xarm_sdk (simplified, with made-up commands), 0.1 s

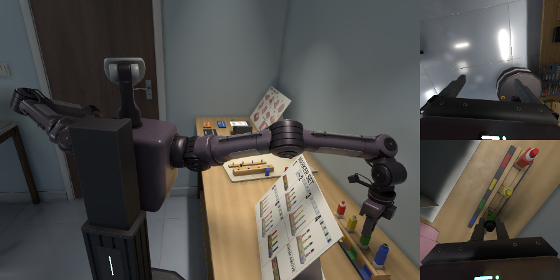R 20 -791 118, 0 0 -100, 75 -66 0, 23. L 404 380 3, 0 0 -100, 0 -100 0, 110. Base. Camera -693 -390 706, 90 15 -41, 17 -98 2
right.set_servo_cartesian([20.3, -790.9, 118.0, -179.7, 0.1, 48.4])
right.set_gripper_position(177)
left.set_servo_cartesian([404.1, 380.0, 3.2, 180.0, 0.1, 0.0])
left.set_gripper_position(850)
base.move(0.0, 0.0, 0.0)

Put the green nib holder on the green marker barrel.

right.set_servo_cartesian([20.4, -791.2, 118.0, -179.7, 0.1, 48.4])
right.set_gripper_position(261)
left.set_servo_cartesian([404.2, 380.1, 3.1, 180.0, 0.1, 0.0])
